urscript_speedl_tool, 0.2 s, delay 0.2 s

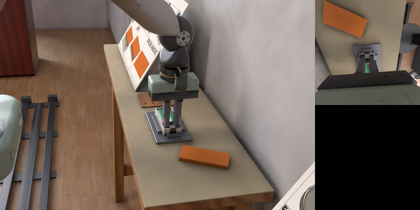R 52 452 753, 1 100 1, -98 1 -21, 13. Camera 490, 2 47 88, 100 -4 0

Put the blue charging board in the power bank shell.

speedl(in_tool([-0.001, 0.000, 0.004, 0.00, 0.00, 0.00]), a=5)
rq_move(239)
